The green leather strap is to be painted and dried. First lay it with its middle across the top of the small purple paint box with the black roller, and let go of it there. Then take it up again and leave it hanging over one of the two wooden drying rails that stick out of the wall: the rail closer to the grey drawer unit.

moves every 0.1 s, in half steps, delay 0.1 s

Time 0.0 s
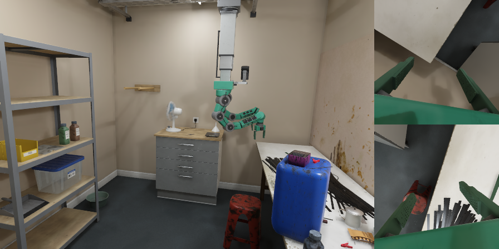C510 R699644852504599510594493532104e608608824 L728644971510599491401509490104e636598942

hold
B500497496
B500490485
B500479470
B500468455
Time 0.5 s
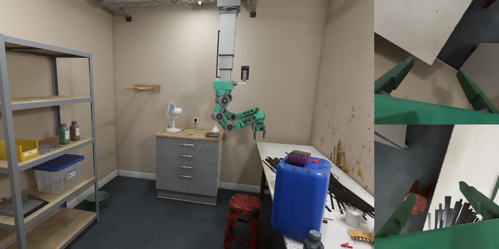C510 R698644845505599509596493529104e605608820 L731644963510599491401509495104e638598937

B499459443
B499452433
B498448428
B498445423
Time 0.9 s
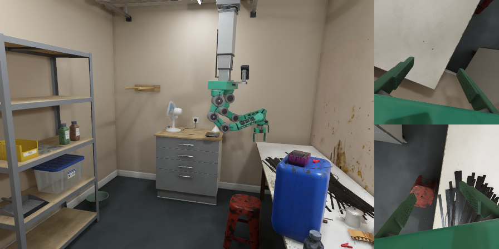C510 R685644810507599508599493511104e590608802 L740644919508599490401509513104e643598911

B498446425
B498449427
B498454435
B499461444
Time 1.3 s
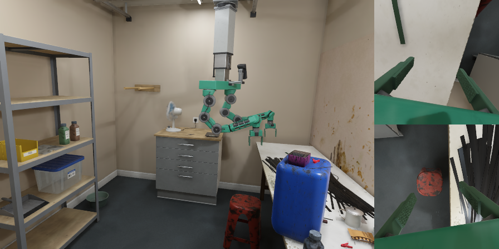C510 R663644773508599507599493490104e568608786 L739645869505599488406509533104e643598882

B500469456
B500480471
B500490485
B503496491
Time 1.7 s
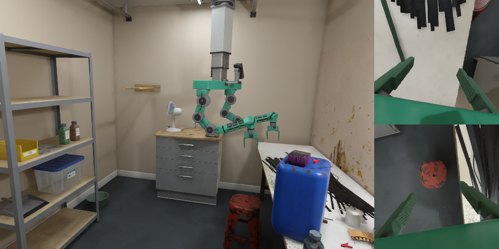C510 R650644758509599506598493481104e558608780 L735645846504599488410509542104e641598869

B510494484
B519486468
B527478452
B533473440
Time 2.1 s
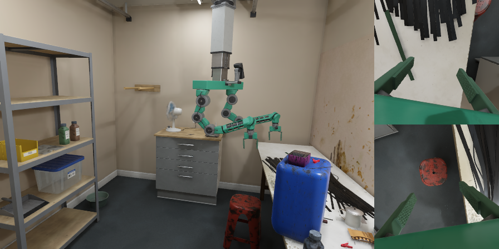C510 R646644746509599505596493473104e555608774 L738644827503599487413509549104e645598856

B537469432
B540466427
B542465424
B542465424
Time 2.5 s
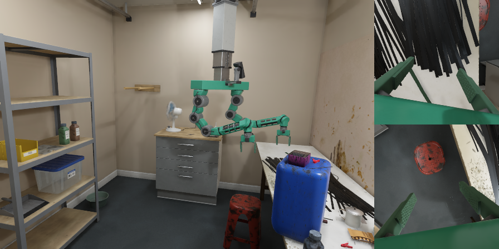C510 R629644712510599503588493454104e546608759 L736644773500599487425509566104e651598820

B539468428
B535471435
B529476446
B523482459
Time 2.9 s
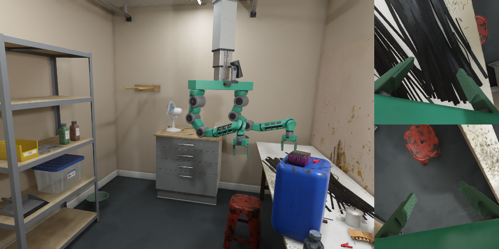C510 R608644685511599501578492438104e536608747 L724644724498599487439509579104e650598788

B515488472
B507495487
hold
hold
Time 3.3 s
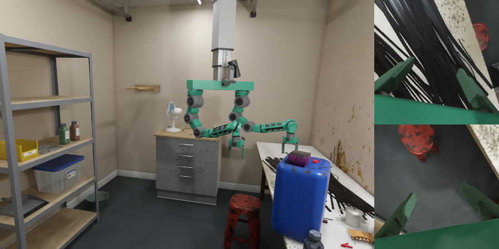C510 R602644679511599501575493434104e532608745 L719645712497599488443509582104e649598779

hold
hold
hold
hold
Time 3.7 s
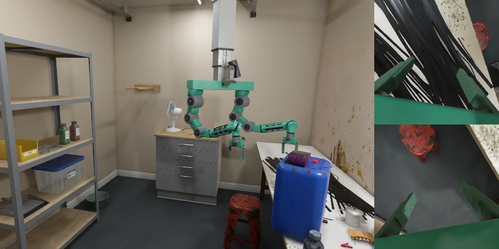C510 R602644679511599501575493434104e533608745 L720644713497599487443509582104e649598779

hold
L502500500500498500500
L508500505502494500500
L515500510502486498500
L522498517504476498500
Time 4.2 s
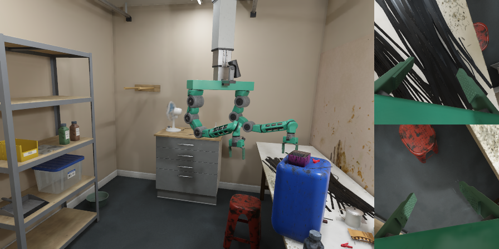C510 R602644679510599501575493434104e533608745 L721644713498599488441508580104e649598779

L532498522506468499500
L541498529508460499500
L548498536508452497500
L555494544509442495500
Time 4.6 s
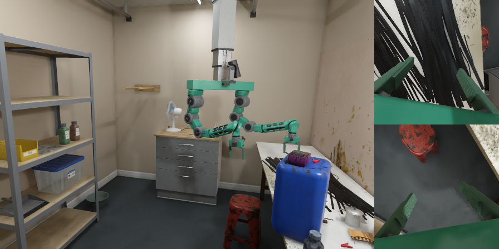C510 R602644679511599501575493434104e533608745 L728644719502600493422506562104e652598778

L561492551509436493500
L566490558511428491500
L569488564511422489500
L573486572511416487500
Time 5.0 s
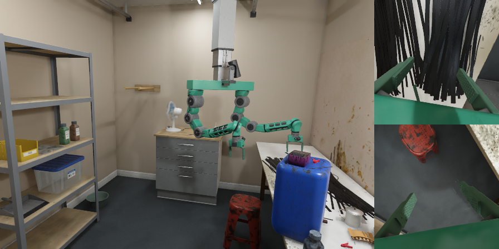C510 R602644679511599501575493434104e533608745 L741642729508600502402508520104e657598777

L576484581510412485500
L577480587508406483500
L576474593508402479500e538488502
L574472599509400477500e538484504
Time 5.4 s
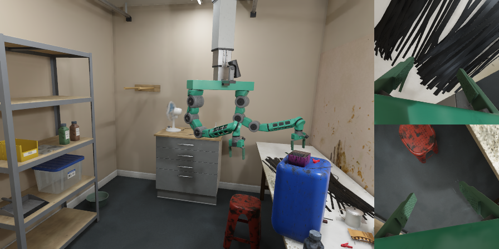C510 R602644679511599501575493434104e533608745 L753639743513598512406516469104e662597777

L571468606509398473500e538482504
L566466612509396471500e537484508
L562460613510396467500e539484508
L556458615508398465500e537482510
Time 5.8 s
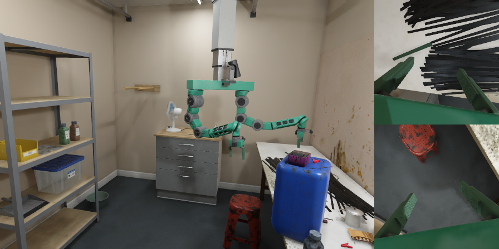C510 R602644679511599501575493434104e532608745 L767633764516595528451533419104e669594778

L550456614508402463500
L543454617510402461500
L538452615511406459500
L532452612511410457500
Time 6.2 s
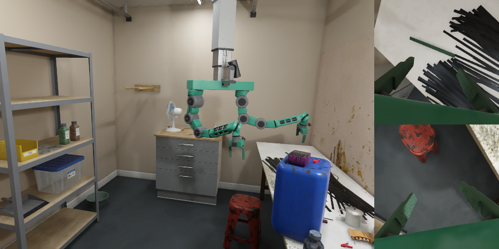C510 R602644679511599501575493434104e533608745 L777624789514588546527541413104e679590781

L524452609511416457500e530484519
L519452605511420457500e530480519
L516454596513426459500e526478519
L510456590512432461500e524482519
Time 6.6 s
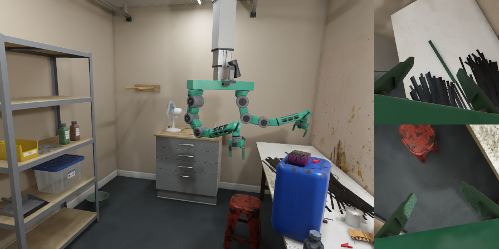C510 R602644679511599501575493434104e532608745 L781615809509581558578531445104e684586785

L507458581512440463500e520484518
L504460573512448465500e516486516
L501466564511454469500
L500470554509462473500
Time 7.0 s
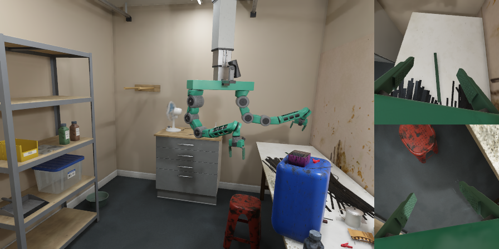C510 R602644679511599501575493434104e533608745 L782607823504574567597513480104e688583788

L499476546506468479500
L498480536506476483500
L499486524505482489500
L498490514505490492500
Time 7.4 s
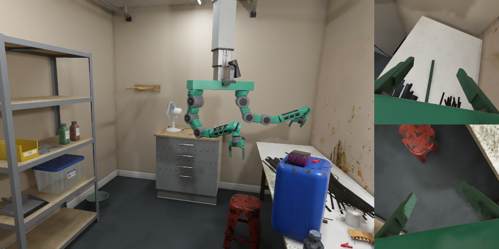C510 R602644679511599501575493434104e533608745 L782603830501572570600502497104e690582790

hold
hold
hold
hold
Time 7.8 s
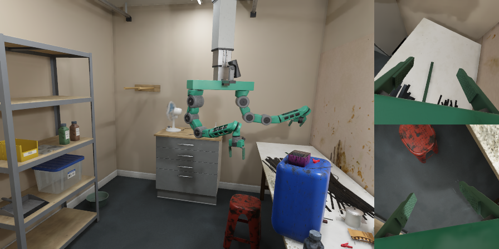C510 R602644679511599501575493434104e533608745 L782602832500570571600500500104e690582790

hold
R500508500e500508500 L500508500e500500500
R500520500e500520500 L500520500e500514500
R500536500e500534500 L500536500e500530500
R500548500e498542502 L500548500e500544500
R500554500e498546502 L500552500e500546500
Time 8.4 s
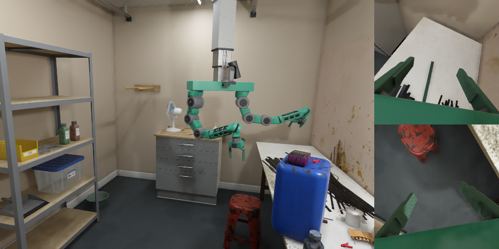C510 R602649679511599501575493434104e532613745 L782607832500570571600500500104e690587790

R500550500e498546502 L500550500e500546500
R500544500e500544500 L500544500e502544500
R500544500e500544500 L500544500e502544500
R500542500e500544500 L500542500e502542500
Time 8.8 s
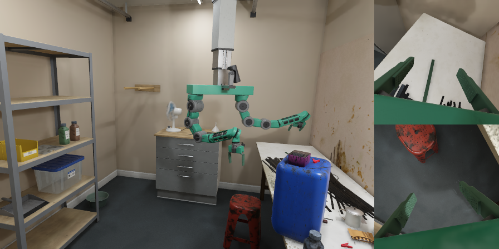C510 R602658679511599501575493434104e532620745 L782616832500570571600500500104e690594790

R500544502e500544500 L500544500e502544500
R500542500e500544500 L500544500e502544500
R500544500e500544500 L500544500e502544500
R500542500e500544500 L500542500e502542500
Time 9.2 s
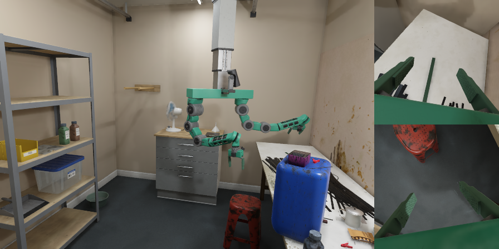C510 R602667679510599501575493434104e532630745 L782625832500570571600500500104e690604790

R500542500e500544500 L500542500e502542500
R500542500e500544500 L500542500e502542500
R500542500e500542500 L500542500e502544500
R500536500e500540498 L500536500e502540500
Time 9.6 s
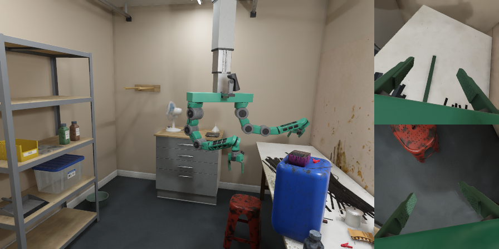C510 R602675679510599501575493434104e532638745 L782634832500570571600500500104e690612790

R500526500e502534498 L500524500e502532500
L500510500
hold
hold
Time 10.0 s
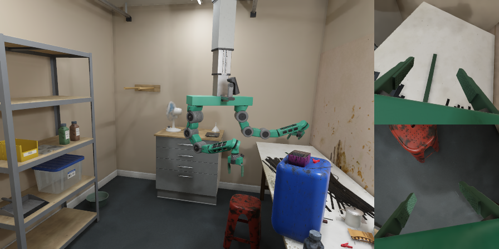C510 R602679679511599501575493434104e533643745 L782638832500570571600500500104e690617790

hold
hold
L499518506500500500460
L501536512500500500460
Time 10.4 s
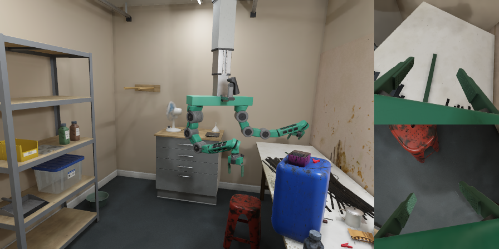C510 R602679679511599501575493434104e533643745 L782638832500570571600500500104e690617791

L500560520500500500460
L501572524
L501590530
L500600534498498500460
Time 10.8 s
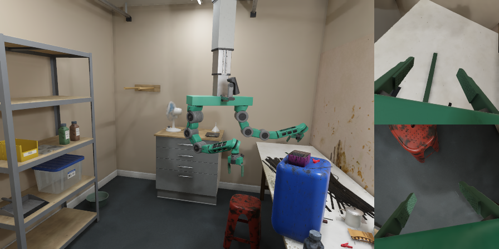C510 R602679679511599501575493434104e533643745 L782647835500570571600500500102e689620792

L500600534498500500460
L502592532500500500460
L503582527500500500460
L502574522500500500467
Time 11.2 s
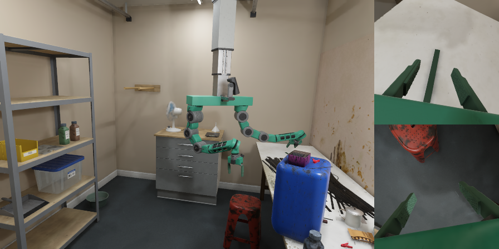C510 R602679679511599501575493434104e533643745 L782668842499571571600500501064e688626795

L500560520
L500550518
L500538514
L501530508
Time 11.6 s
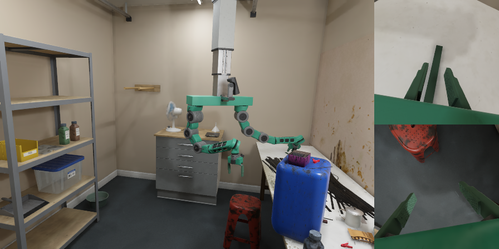C510 R602679679511599501575493434104e533643745 L782679846499571571600501501035e689628796

L502514504
hold
L500500500
hold
hold
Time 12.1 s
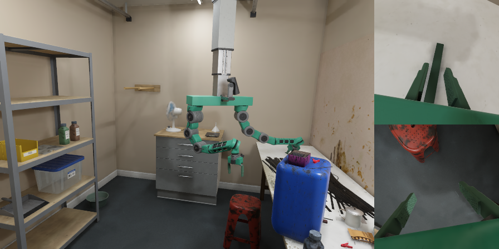C510 R602679679511599501575493434104e533643745 L782682846499571571600500500035e688628796

L500502500
L500506500
L500510500
L500512500
L500514500
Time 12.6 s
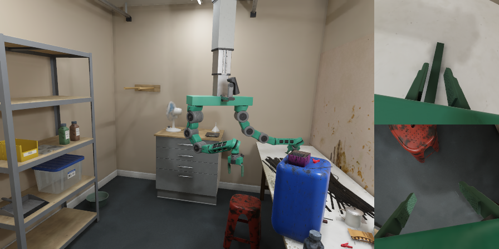C510 R602679679511599501575493434104e533643745 L782683846500571571600500500035e689628796

L500514500
L500514500
L500512500
L500512500
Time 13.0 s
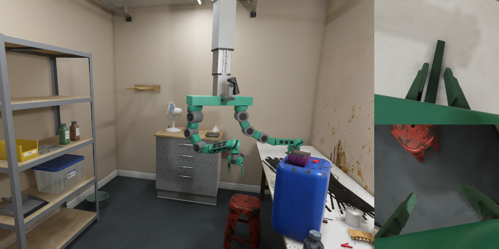C510 R602679679511599501575493434104e533643745 L782686846499571571600500500035e689628796

L500512500
L500512500
L500512500
L500500500
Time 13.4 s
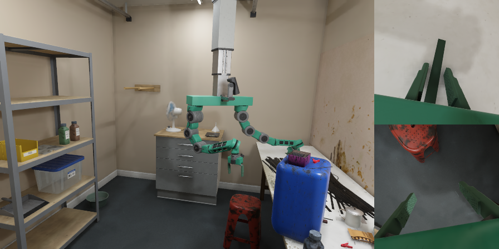C510 R602679679511599501575493434104e533643745 L782688846499571571600500500034e689628796

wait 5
L500500502
L500504502
L500506502500500498482
hold
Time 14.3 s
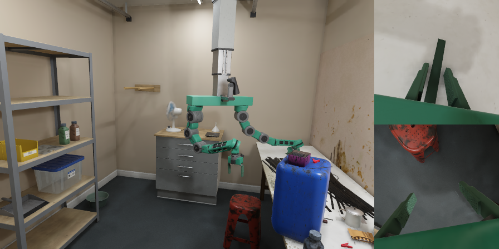C510 R602679679511599501575493434104e533643745 L782688847500571571600500500034e689629796

hold
hold
hold
hold
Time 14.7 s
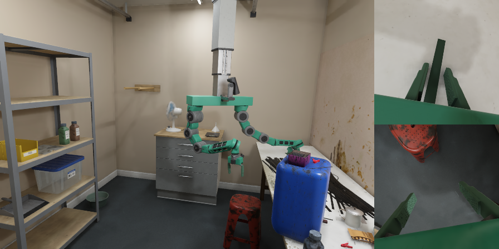C510 R602679679511599501575493434104e533643745 L782688847500571571600500500031e689629796

hold
hold
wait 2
R500498500
R500492500e500492500 L500494502e502490500
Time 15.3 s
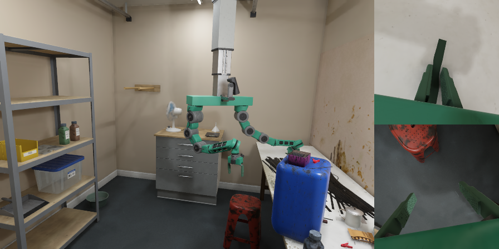C510 R602679679511599501575493434104e533643745 L782688847500571571600500500019e689629796

R500480500e500480500 L500482502e502480500
R500468500e500468500 L502468500e502466500
R500460500e500460500 L502458498e500460500
R500452500e500454500 L500450498e500454500
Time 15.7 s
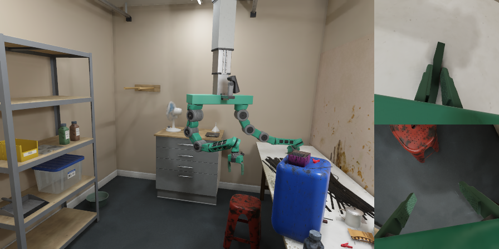C510 R602674679510599501575493434104e533638745 L782683847500571571600500500019e689624796

R500442500e500448498 L500442500e498452500
R500442500e500448498 L500444500e500450500
R500446500e500448500 L500446500e500450500
R500450500e500450500 L500450500e500448500
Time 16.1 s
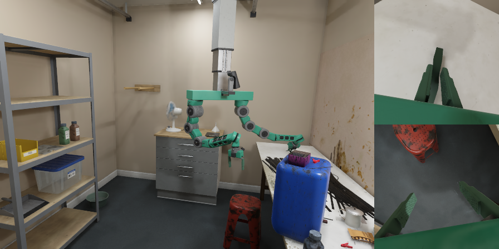C510 R602664679510599501575493434104e533630744 L782673847500571571600499500019e689617796

R500448500e500448500 L500448500e500450500
R500448500e500450500 L500450500e500450500
R500452500e500450500 L500452500e500450500
R500454500e500452500 L500452500e500450500
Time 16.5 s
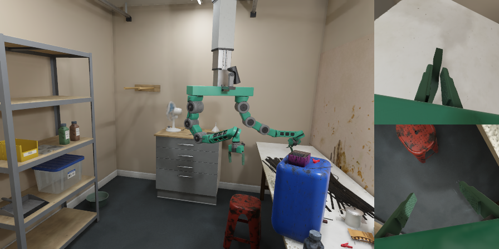C510 R602654679511599501575493434104e533620744 L782663847500571571600499500019e689607796

R500452500e500450500 L498450500e500450500
R500448500e500450500 L500448500e500450500
R500448500e500450500 L500450500e500450500
R500450500e500450500 L500452500e502450500
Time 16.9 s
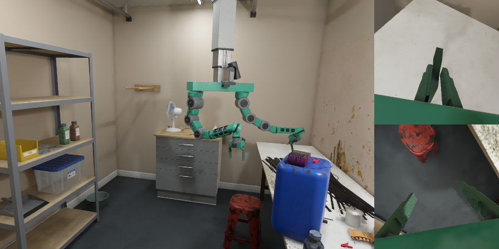C510 R602644679511599501575493434104e533609744 L782653847500571571600499500019e689595796

R500452500e500450500 L500452500e500450500
R500454500e500450500 L500454500e500450500
R500452500e500450500 L500452500e500450500
R500450500e500450500 L500450500e500450500
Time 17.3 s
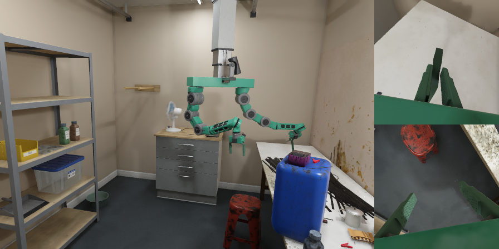C510 R602636679510599501575493434104e533601744 L782645847500571571600500500019e689588796

R500448500e500450500 L500448500e500450500
R500452500e500452500 L500452500e500452500
R500452500e500452500 L500452500e500452500
R500456500e500454500 L500456500e502452500
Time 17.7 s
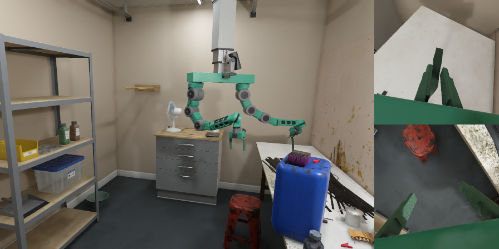C510 R602625679510599501575493434104e533590744 L782634847500571571600500500019e689576796

R500462500e498456502 L500462500e502452500
R500474500e498466502 L500474500e502462500
R500486500e500480502 L500486500e502478500
L500494500
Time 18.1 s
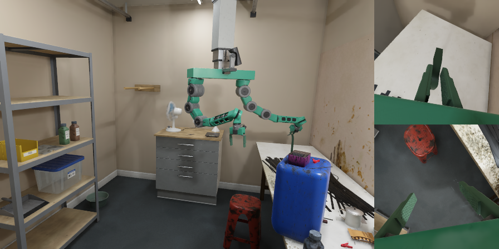C510 R602620679511599501575493434104e533583745 L782629847500571571600500500019e689569796

hold
hold
hold
hold
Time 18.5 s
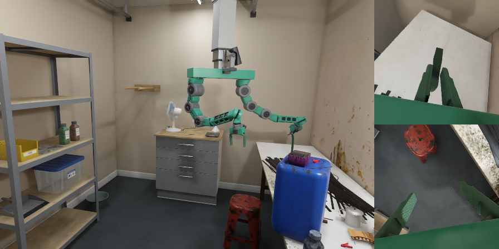C510 R602620679511599501575493434104e533583745 L782628847500571571600499500019e689569796

hold
hold
hold
hold
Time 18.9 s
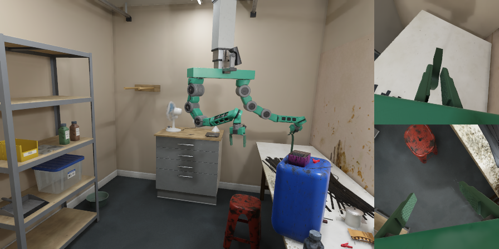C510 R602619679511599501575493434104e533583745 L782628847500571571600500500019e689569796

L501486492500502500500
L504470480500504500500
L508452467500508500500
L509440457500510502500
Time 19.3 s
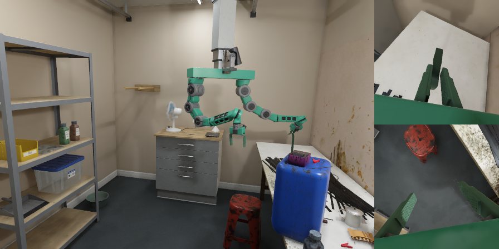C510 R602619679510599501575493434104e533583745 L783624843502571571600499498019e688569795

L510426449500512500500
L511414441500512500500
L511406435500512500500
L513404433500514502500
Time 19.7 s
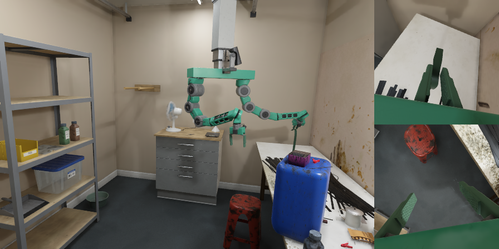C510 R602619679510599501575493434104e533583745 L785608832508571570599499489019e685568791

L513402433500514502500
L512402431502514500500
L512402431500514500500
L514402431500514500500
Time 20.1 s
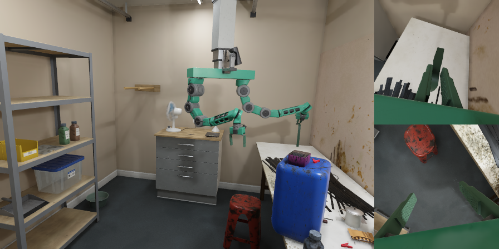C510 R602619679510599501575493434104e533583745 L787589819515571569598500479019e686564786

L513402433500514500500
L514402431500514500500
L512404431500514502500
L514402431500514502500
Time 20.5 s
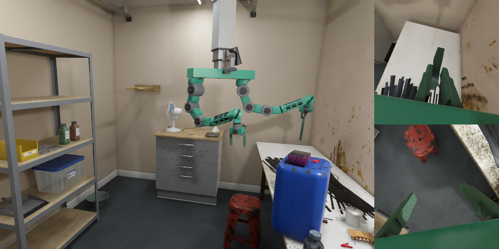C510 R602619679510599501575493434104e533583745 L790571806521571567595500470019e689557781

L514400431500514500500
L511402433500514500500
L512404431500514500500
L511404433500514500500
